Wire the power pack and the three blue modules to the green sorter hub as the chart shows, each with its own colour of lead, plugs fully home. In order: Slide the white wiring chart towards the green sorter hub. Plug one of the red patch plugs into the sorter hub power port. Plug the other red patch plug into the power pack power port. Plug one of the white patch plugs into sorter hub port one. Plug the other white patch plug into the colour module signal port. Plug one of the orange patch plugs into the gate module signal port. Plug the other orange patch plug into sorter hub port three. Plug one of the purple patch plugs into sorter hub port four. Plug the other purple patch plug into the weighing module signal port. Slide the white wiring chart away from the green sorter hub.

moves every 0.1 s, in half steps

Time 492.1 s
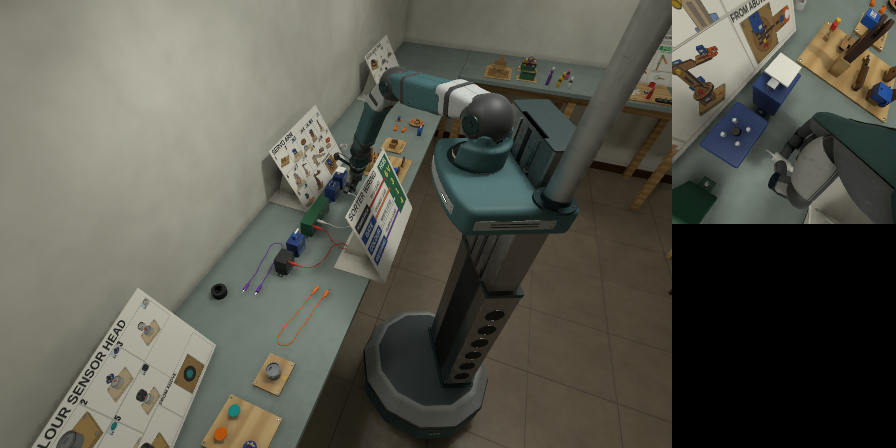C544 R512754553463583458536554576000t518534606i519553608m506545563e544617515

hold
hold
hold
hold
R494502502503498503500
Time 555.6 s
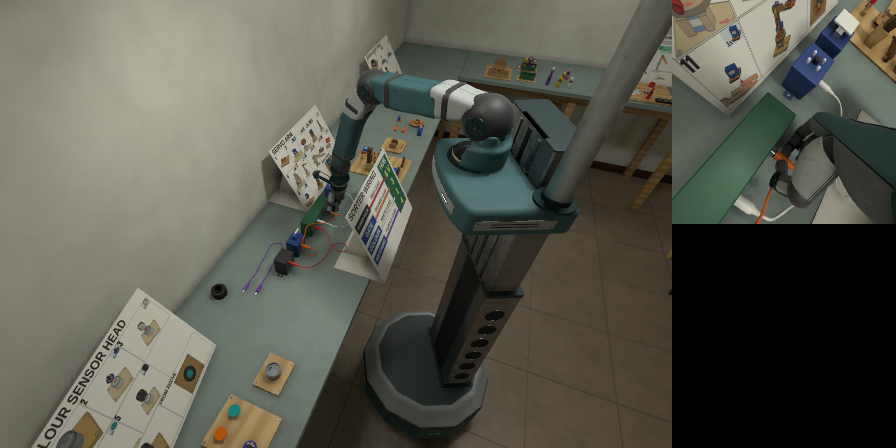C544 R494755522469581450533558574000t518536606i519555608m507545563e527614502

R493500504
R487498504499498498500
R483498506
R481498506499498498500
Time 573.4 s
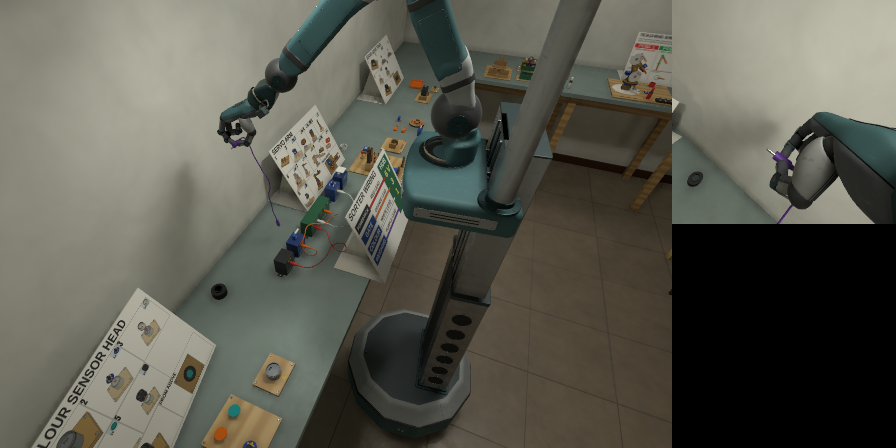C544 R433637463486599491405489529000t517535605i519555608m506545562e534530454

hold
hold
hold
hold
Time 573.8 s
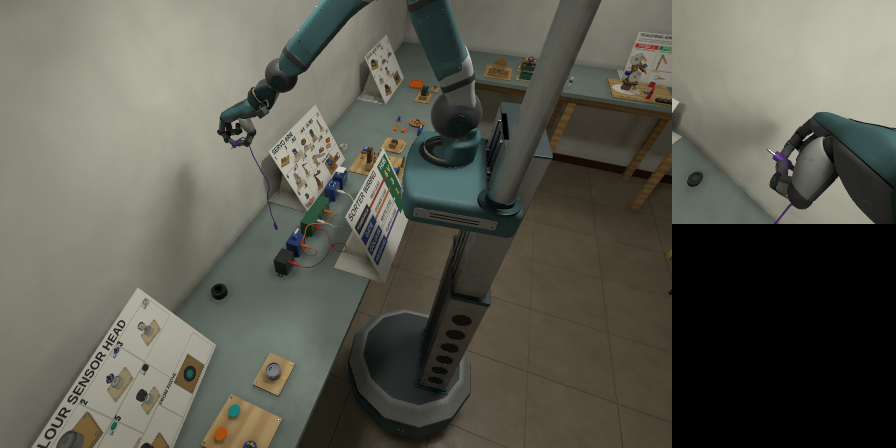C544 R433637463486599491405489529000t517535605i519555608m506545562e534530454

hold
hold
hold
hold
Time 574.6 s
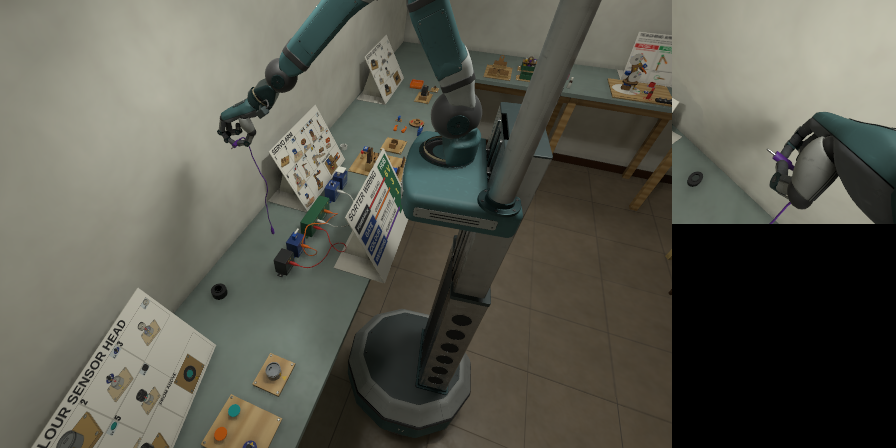C544 R433637463486599491405489529000t517535605i519555608m506545562e534530454

hold
hold
hold
hold
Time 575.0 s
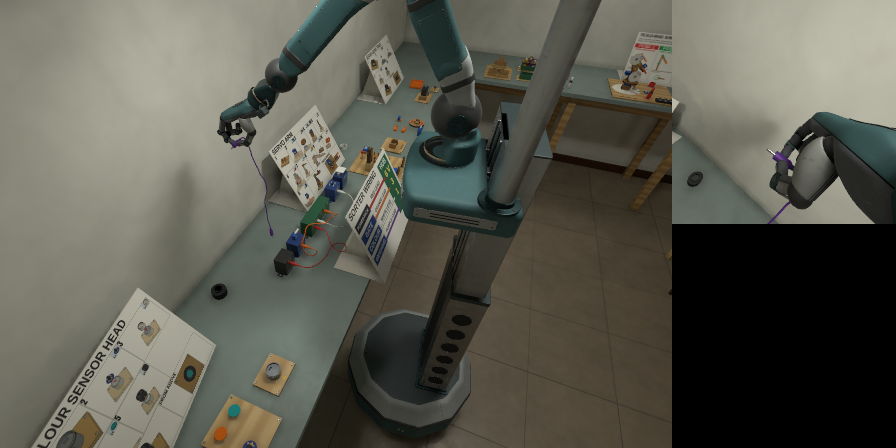C544 R433637463486599491405489529000t517535605i519555608m506545562e534530454

hold
hold
hold
hold
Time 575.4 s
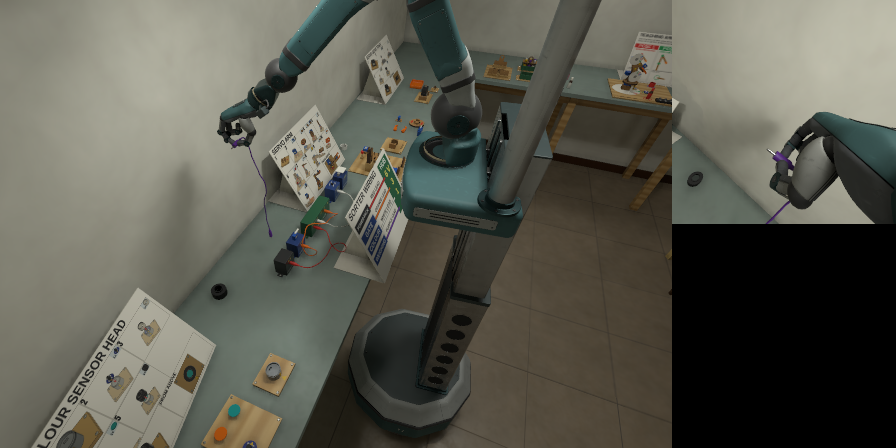C544 R433637463486599491405489529000t517535605i519555608m506545562e534530454

hold
hold
hold
hold
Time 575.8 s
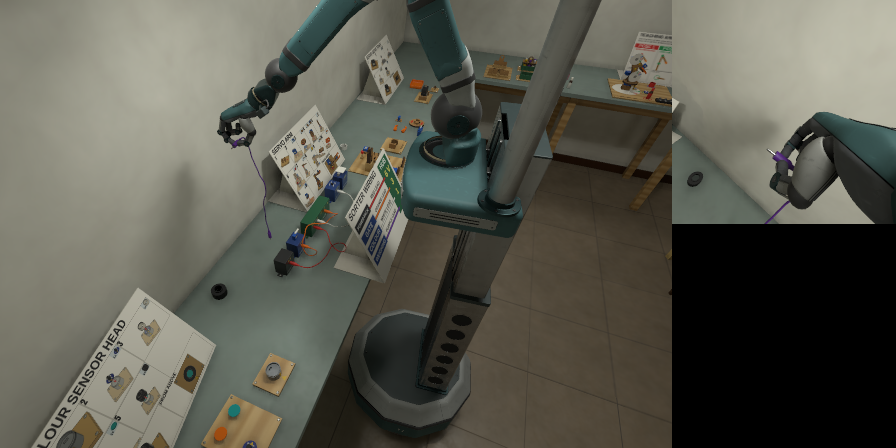C544 R433637463486599491405489529000t517535605i519555608m506545562e534530454

hold
hold
hold
hold
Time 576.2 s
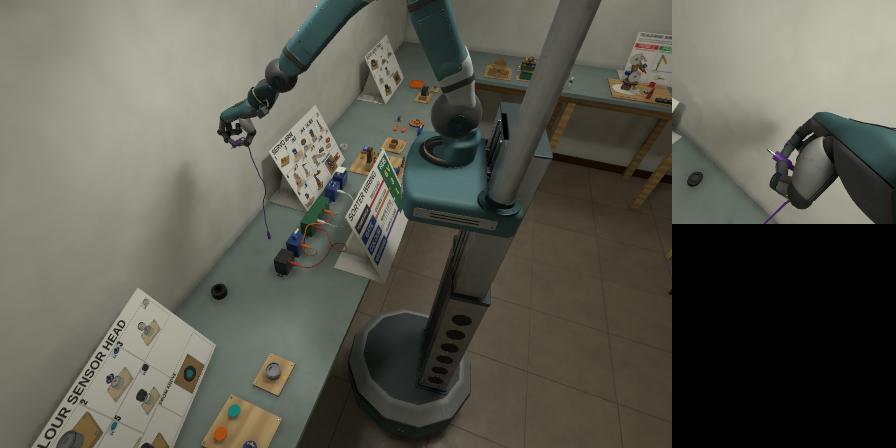C544 R433637463486599491405489529000t517535605i519555608m506545562e534530454

hold
hold
hold
hold
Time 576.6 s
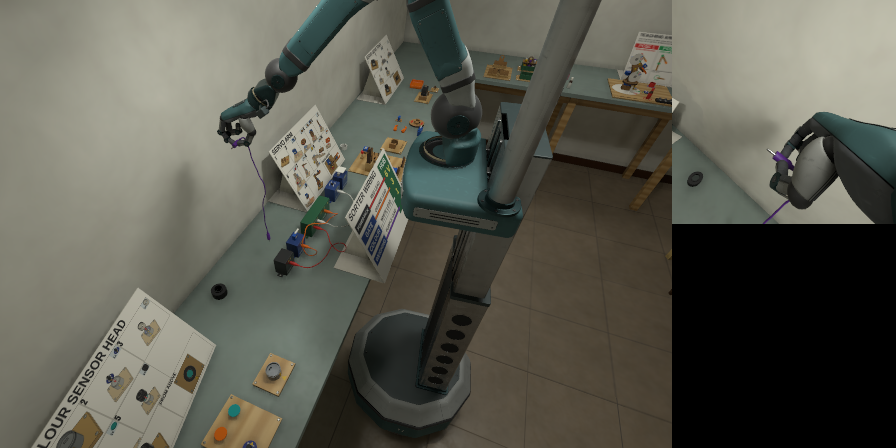C544 R433637463486599491405489529000t517535605i519555608m506545562e534530454

hold
hold
hold
hold
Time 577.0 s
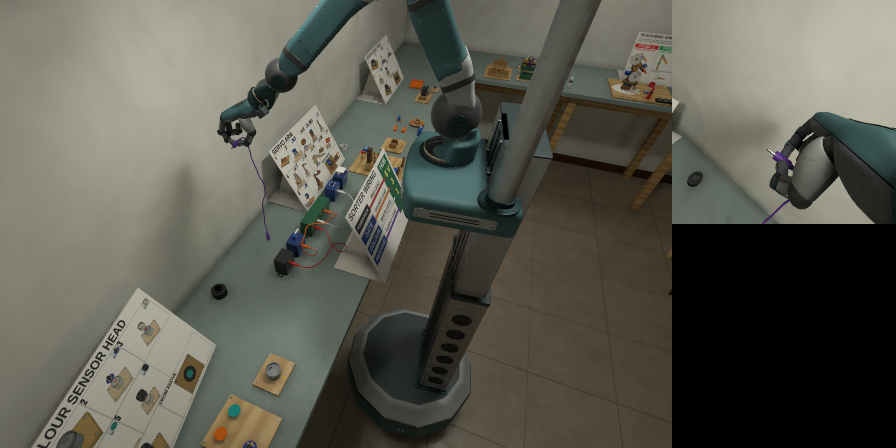C544 R433637463486599491405489529000t517535605i519555608m506545562e534530454

hold
hold
hold
Rt502509496m500500501
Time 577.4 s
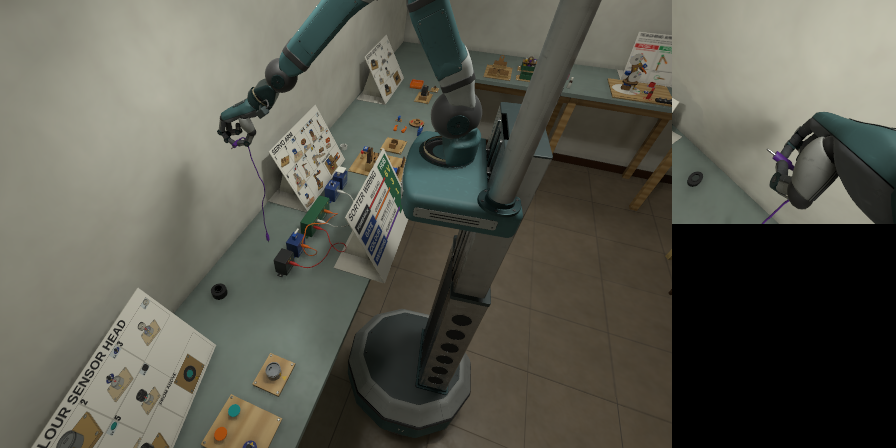C544 R433637463486599491405489529000t517535605i519555608m506545562e534530454

hold
hold
hold
hold
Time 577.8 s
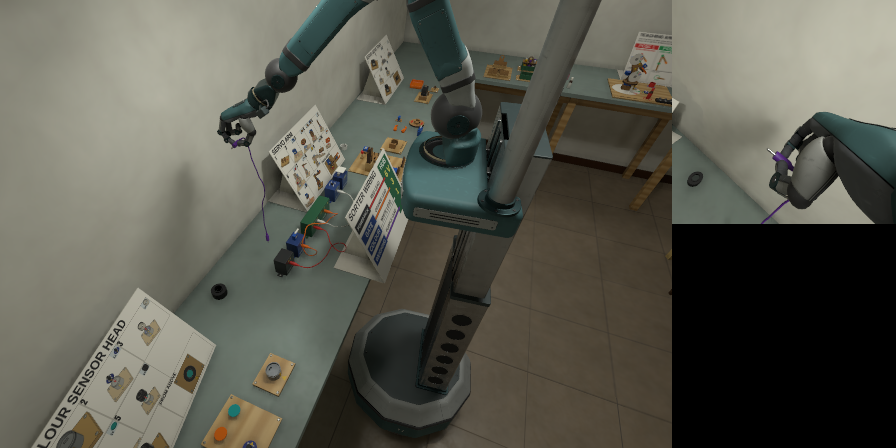C544 R433637463486599491405489529000t518535606i519555608m506545563e534530454

hold
hold
R495502511495506496500
R493502522491514491500
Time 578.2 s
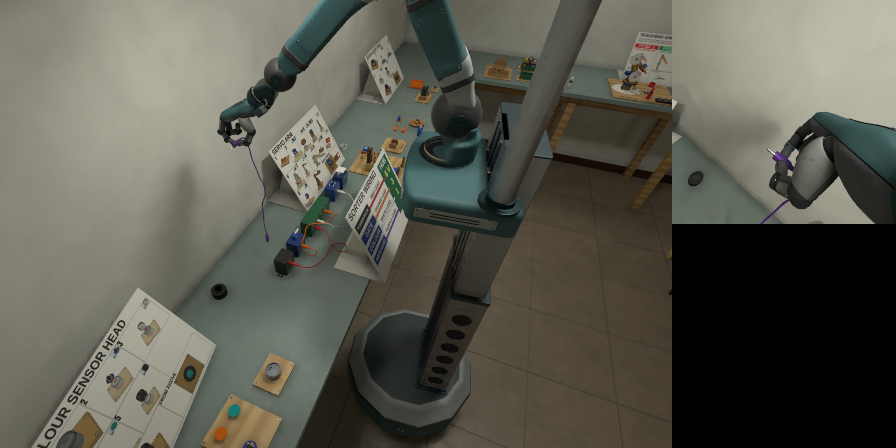C544 R432637464487599489406491532000t518535606i519555608m506545563e533530454

R489504533486520488500
R487504541484524484500
R486506552482530481500
R481508560478536479500
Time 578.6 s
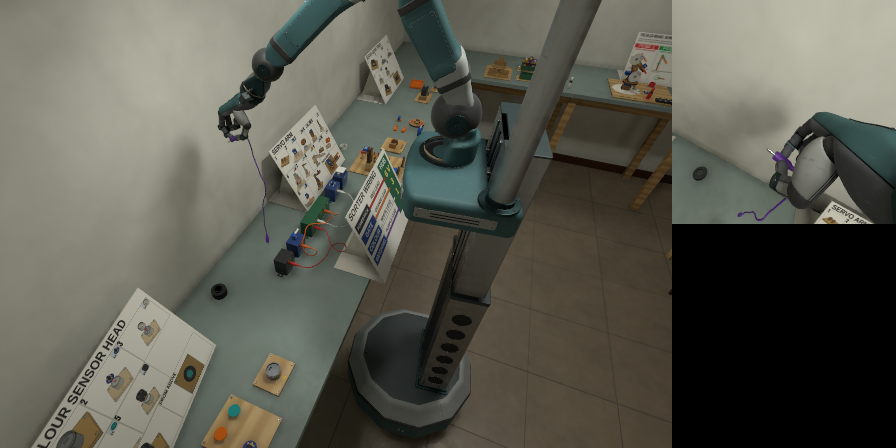C544 R430638472496597478414508550000t518535606i519555608m506545563e529533457

R480510568475544476500
R479510574473548473500
R480510576476546473500
R483510569480542475500t502510495i502489493
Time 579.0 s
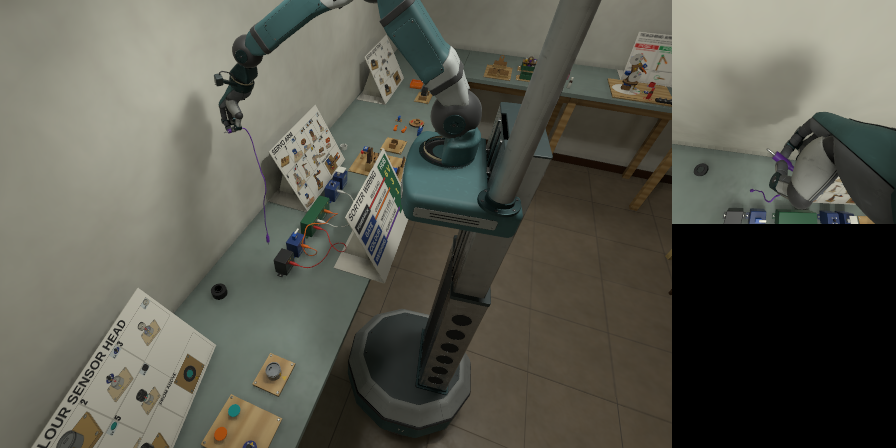C544 R425640486504592460438534571000t518535606i519555608m506545563e520540464

R486508559483538480500
R489510550488532484500
R495520541491524487500
R499534533494516492500
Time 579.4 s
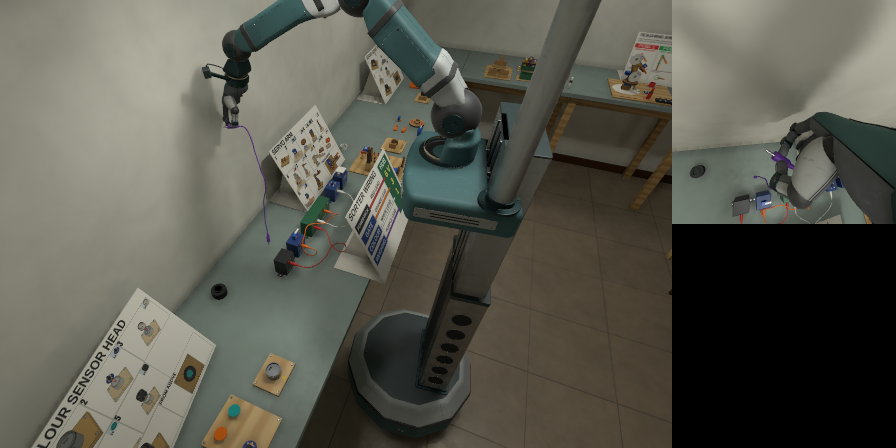C544 R423643495505587451460547579000t517535606i522555608m506545563e512548470

R505550528498508497500
R511564526500504500500
R522572541500508500500
R531574557500512500500
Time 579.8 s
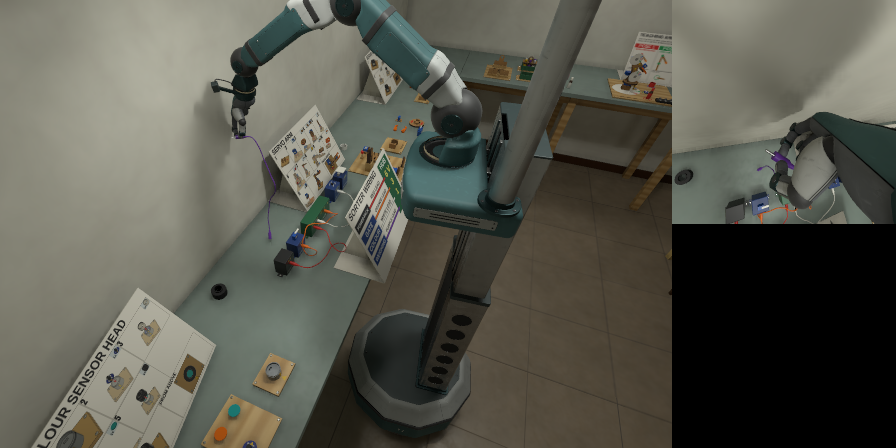C544 R427657503503586450465548580000t517535606i522555608m506545563e509554475

R535572566501512502500
R536572568501514502500t503512493i499488492
R540574567500516500500t503514492i499486491
R541576564500516500500t504516490i501484489
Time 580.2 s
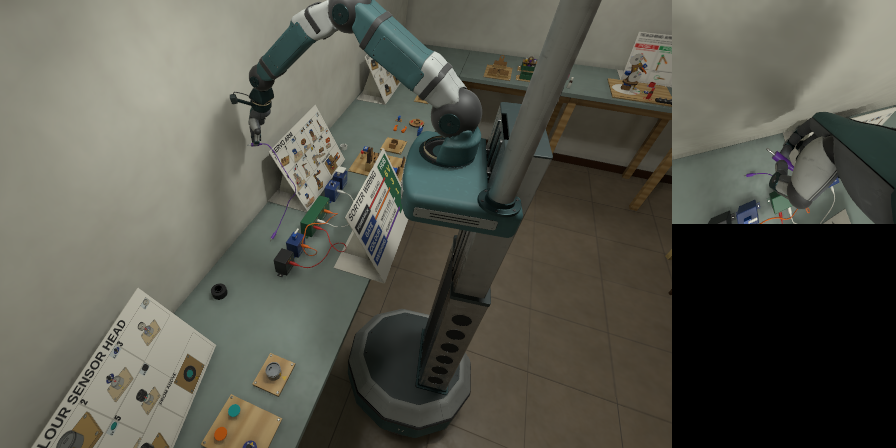C544 R434673517498586450473548584000t518535606i520555608m506545563e508560483

R547580560500516500500t504518489i503483488
R554582552500518500500t504520487i504481486
R565584542498520501500t503521487
R571586530498522501500
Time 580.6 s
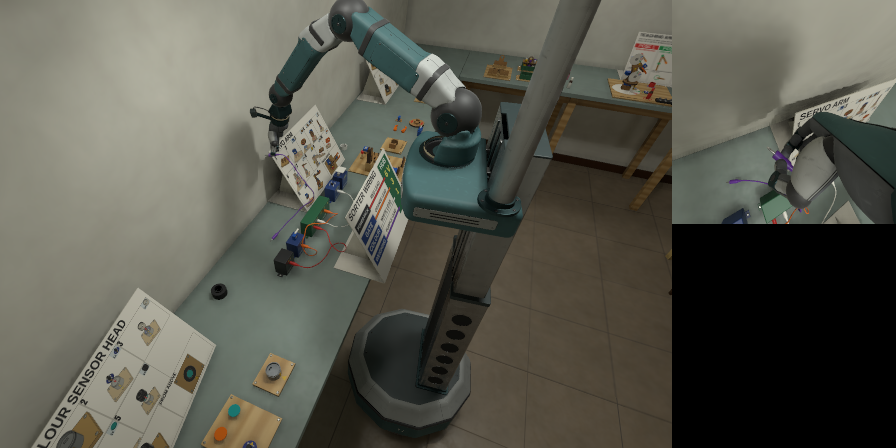C544 R446691527490586450485549586000t519535605i519555608m506545563e508567492

R576586520498522501500
R580588512497522500500t502519488i504482487
R581586506497524500500t502516491i503485490m500501499
R583586502497526500500t501512494i502489493m500501498
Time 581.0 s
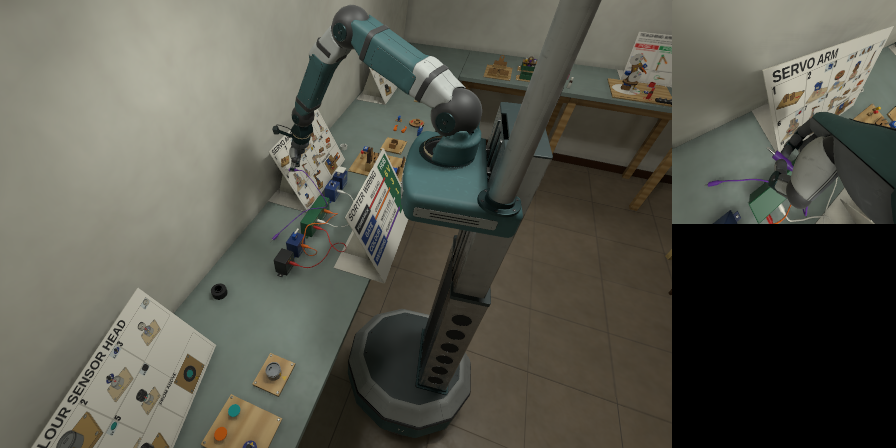C544 R462709529482585450500551586000t519535606i519555608m506545562e510574499

R584586501498526501500t501509496i501491495
R584586501498526501500i501491494m500499500
R586586500497524500500t502509495
R588584499497522500500
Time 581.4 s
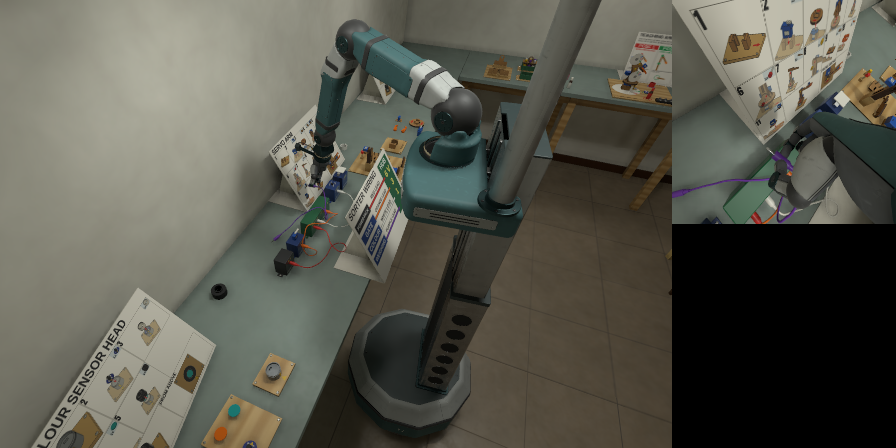C544 R479728528473584453516552584000t519535606i520555608m506545562e512584507

R589580498500520500500
R589576498500516500500t502511494i501489493m500500501
R581568496500514500500t502513493i501487492
R568560496500510500500i502488492
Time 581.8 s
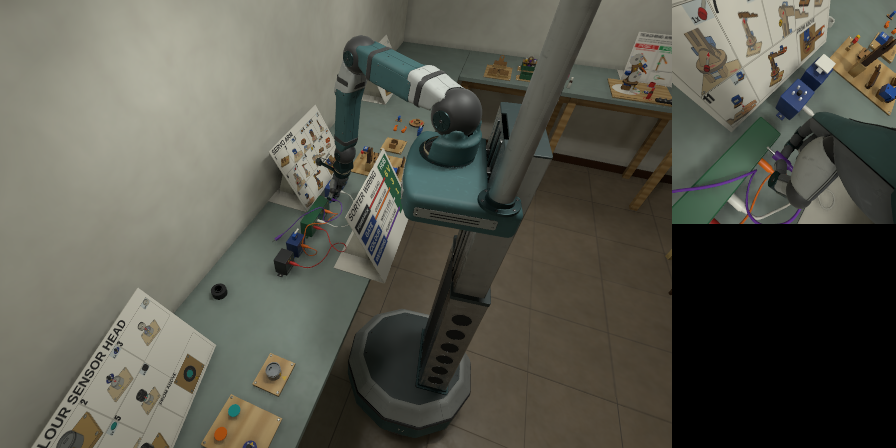C544 R497743527467584456526553581000t519535606i519555608m506545562e517596514

R548554498502506499500
R530552501
R516542501500502500500
R506530501
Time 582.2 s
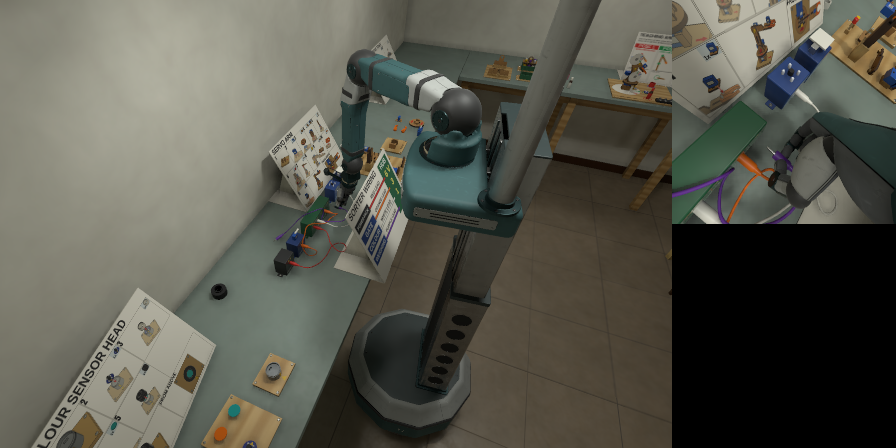C544 R502753527467584457527553581000t519535606i519555608m506545562e520606518

R503514500
hold
hold
hold
hold
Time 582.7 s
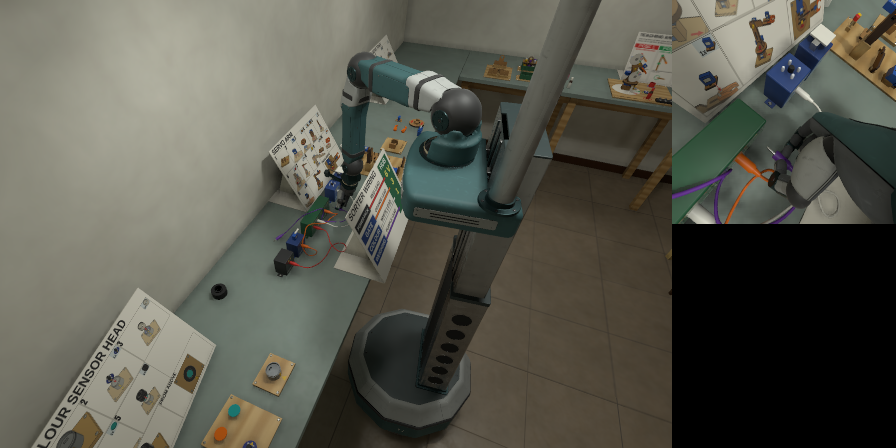C544 R502754527466584457527552581000t519535606i519555608m506545562e521608518

R493502505503498500500
R486502508504496502500
R483502510504496502500
R484502509504496502500
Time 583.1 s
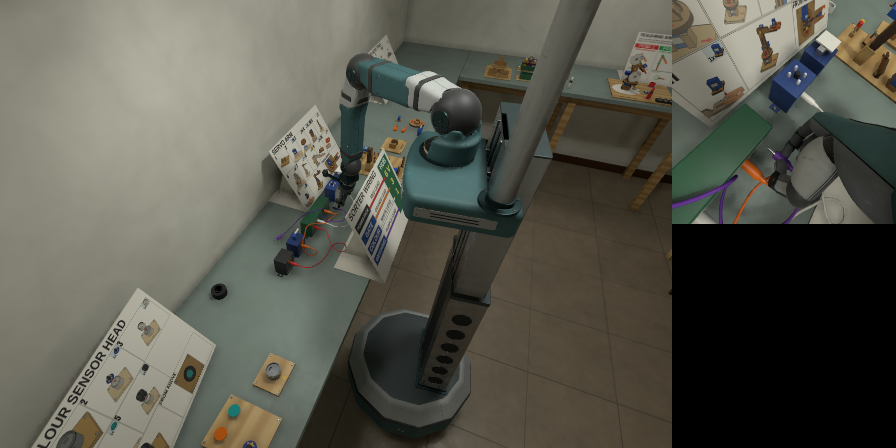C544 R499755529466584458525551582000t519535606i519555608m506545562e520609517

R487502507504496502500
R489500505
R491500504
R492500503
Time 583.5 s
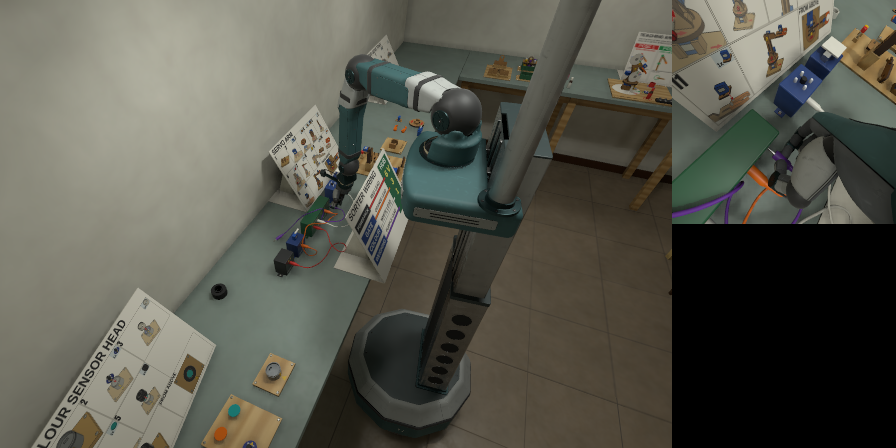C544 R497755530466585459523550583000t519535606i519555608m506545562e519609517

R494500502
hold
Rt501514492i503487492
Rt501516490i503485490
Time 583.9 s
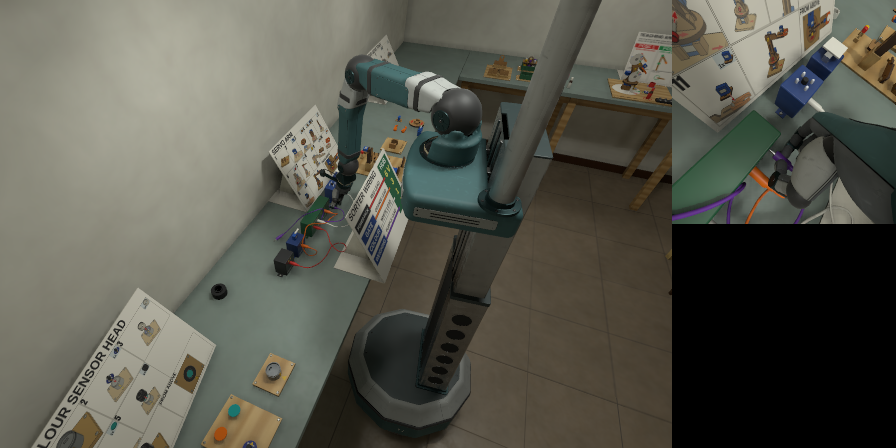C544 R497755530466585459523550583000t519535606i519555608m506545562e519609516

Rt501518489i504483488
R500500500t502520488i504481487
Rt502521487i504480486
Rt502519488i504482487
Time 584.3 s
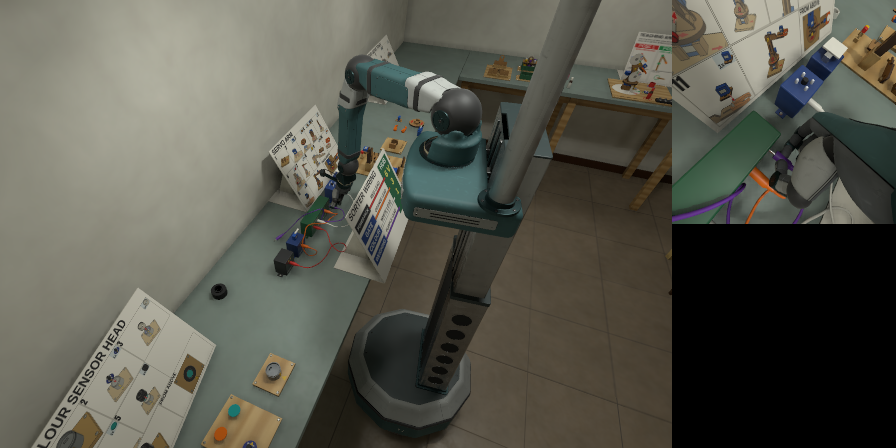C544 R497755530466585459523550583000t518536606i519555608m506545562e519609516

Rt501515491i503485490m500501499
Rt501513492i503487491
Rt501510495i502490494
Rt501509495
R500500500500504500500m500500501
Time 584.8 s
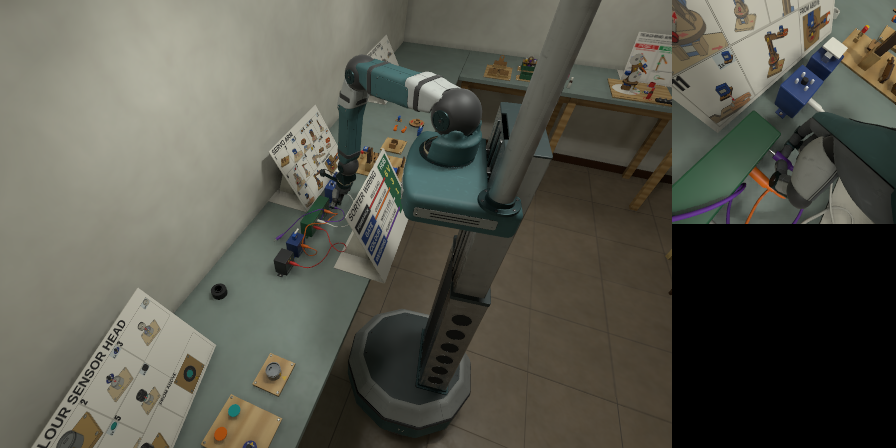C544 R497755530466585459523550583000t518535606i519555608m506546562e519609516

R497500500498506501500t501510494
R496500501498506501500t501513493i502487492
R491500501t501515491i502485490
R486500505t502517490i503483489m500499500
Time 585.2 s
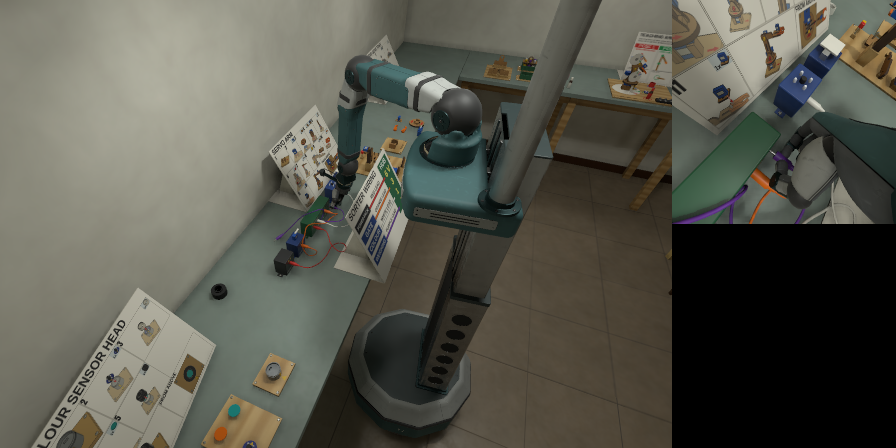C544 R496755530464584459526551582000t518535605i519555608m506546562e519610516

R483498507t503519488i504482487
R480498507t503521487i505480485
R479498508500500500500
R481498508
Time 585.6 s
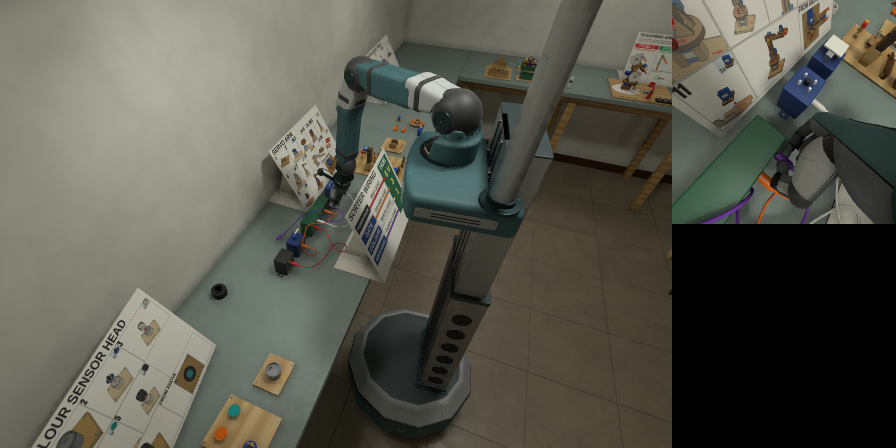C544 R494755531464584459527552581000t517536605i519555608m506545562e518610516

Rt504520487
R497500502
R501500502
R501500502
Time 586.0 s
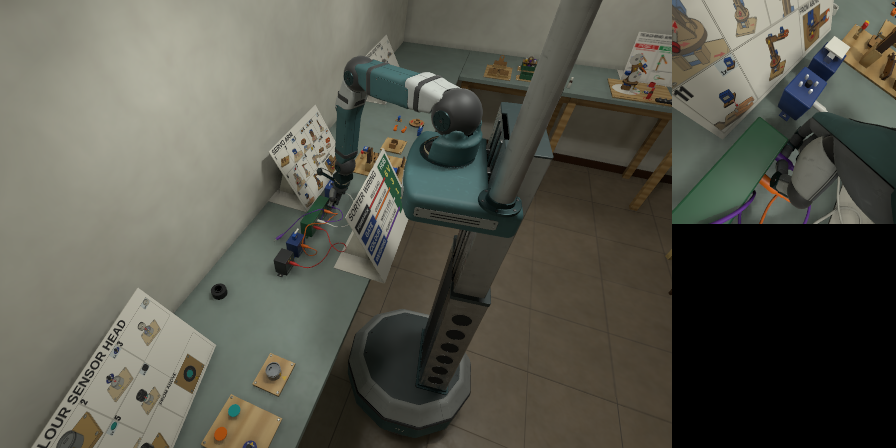C544 R494755531464584459527551582000t518536605i519555608m506545562e518610516

hold
R498500501500500500500
hold
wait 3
R502500499
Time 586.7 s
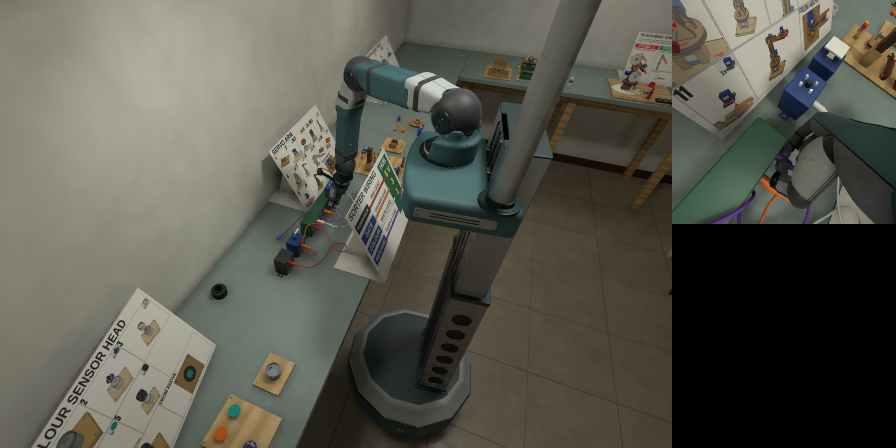C544 R494755531464584459527551582000t518536605i519555608m506545562e518610516

R504500499
Rt502519488i504481487
Rt501515491i503485490
R503500498t502517489i504483488
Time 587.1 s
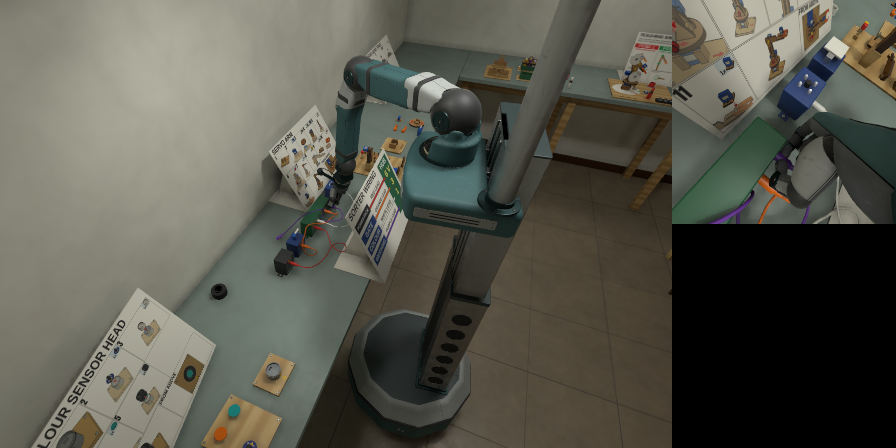C544 R494755531464584459526551582000t518536606i519555608m506545562e518610516

Rt502520487i504481486
Rt502521486i504480485
hold
Rt501516491i503484490
Rt500506497i501494497
Rt500499500i500501500
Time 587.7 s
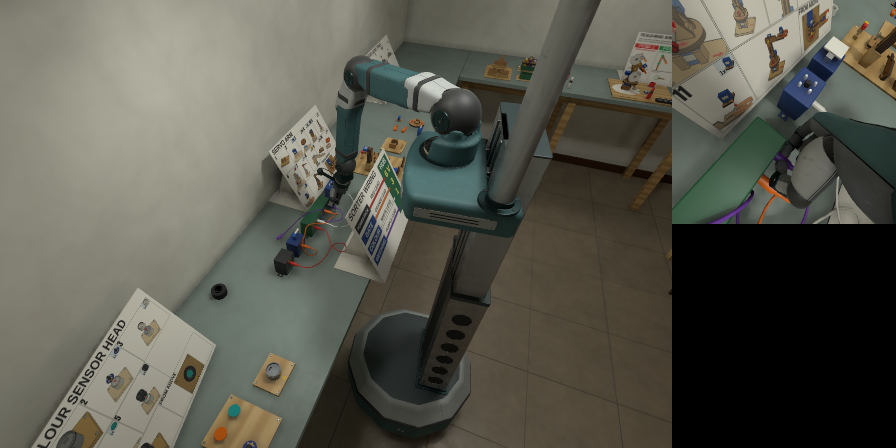C544 R494755531464584459526551582000t518535606i519556608m506545562e518610516

Rt500496501i499503500
Rt500495501i499505499
Rt499491502i499510499m500499505
Rt499494501m500499506
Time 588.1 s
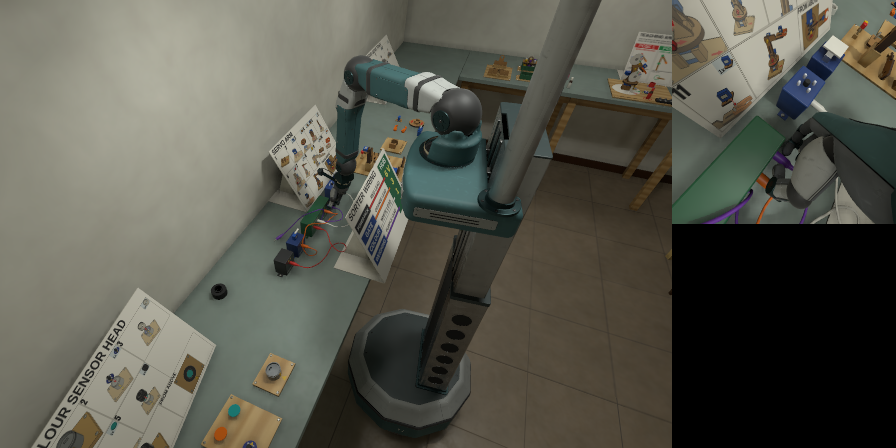C544 R495755531464584459527551582011t518527608i518564608m506544565e518610516

Rt499499499i499504500m500501507
R501498502m500500506
R506490505500502500500i500499500m500500505
R512480506500504500500m500499504
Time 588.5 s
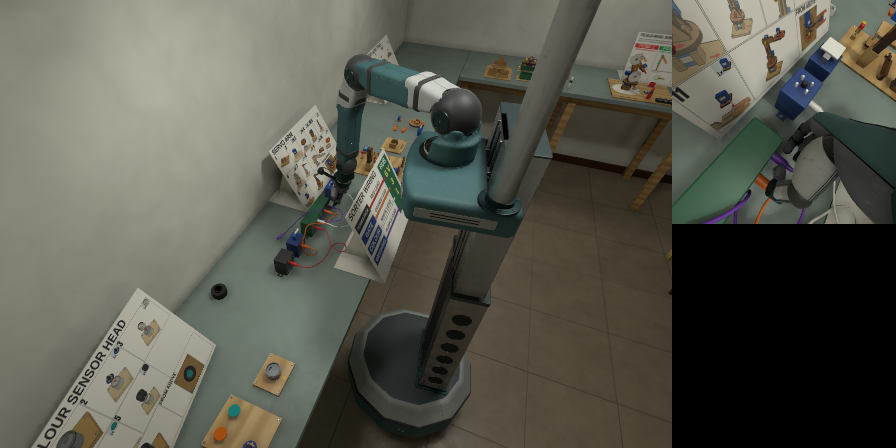C544 R495754532464584459527551581012t517528606i517566608m506544573e519609516

R521468502500506500500m500500502
R528460497500506500500m500500501
R525464494
R517474493500502500500
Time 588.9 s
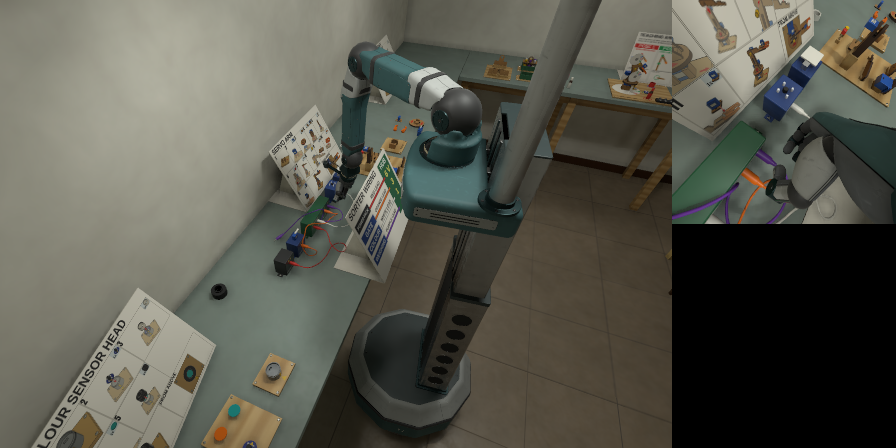C544 R500746531462584461530551581011t517528606i517566608m506544574e521601518

R509486496
hold
hold
hold
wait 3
